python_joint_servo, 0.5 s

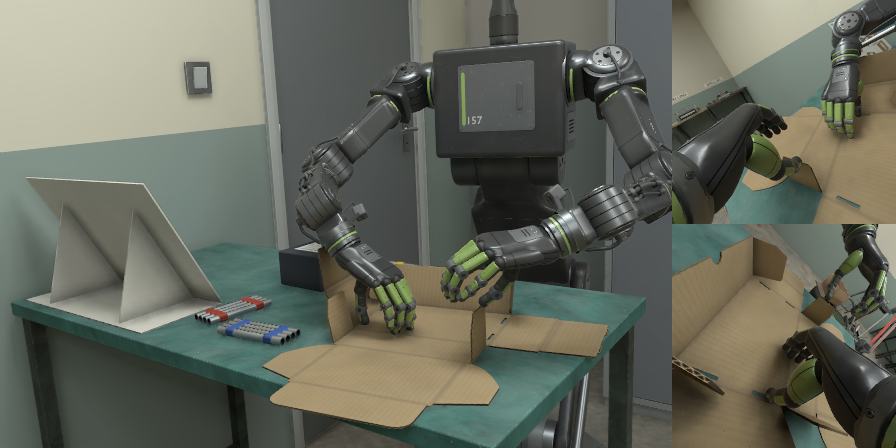R joints 57 20 -59 55 88 -66 -64, 560 -77 15, 0 2 -100, 11 99 2, 64, tips 17 8 124, 20 93 125, 5 82 124, -12 82 122, -27 84 109. L joints 47 21 -33 57 95 -55 -50, 625 95 97, 7 -52 -85, -62 65 -45, 52, tips 21 -18 124, 21 -84 125, 4 -85 126, -12 -85 121, -27 -84 111. Torso joints 422. Base. Camera 1549 376 399, -86 -47 -19, -46 88 -6
right.servo_j([0.990, 0.342, -1.034, 0.959, 1.544, -1.155, -1.121])
right.gripper.move(0.064)
right.move_thumb(0.017, 0.008, 0.124)
right.move_index(0.020, 0.093, 0.125)
right.move_middle(0.005, 0.082, 0.124)
right.move_ring(-0.012, 0.082, 0.122)
right.move_little(-0.027, 0.084, 0.109)
left.servo_j([0.822, 0.373, -0.568, 0.991, 1.653, -0.963, -0.868])
left.gripper.move(0.052)
left.move_thumb(0.021, -0.018, 0.124)
left.move_index(0.021, -0.084, 0.125)
left.move_middle(0.004, -0.085, 0.126)
left.move_ring(-0.012, -0.085, 0.121)
left.move_little(-0.027, -0.084, 0.111)
torso.move(0.422)
base.move(0.000, 0.000, 0.000)

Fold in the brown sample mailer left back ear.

right.servo_j([0.981, 0.322, -1.051, 0.917, 1.528, -1.150, -1.141])
right.gripper.move(0.050)
right.move_thumb(0.015, 0.026, 0.123)
right.move_index(0.021, 0.082, 0.126)
right.move_middle(0.004, 0.082, 0.125)
left.servo_j([0.920, 0.296, -0.846, 1.044, 1.288, -0.858, -0.546])
left.gripper.move(0.062)
left.move_thumb(0.017, -0.008, 0.124)
left.move_middle(0.004, -0.084, 0.126)
left.move_little(-0.028, -0.087, 0.109)
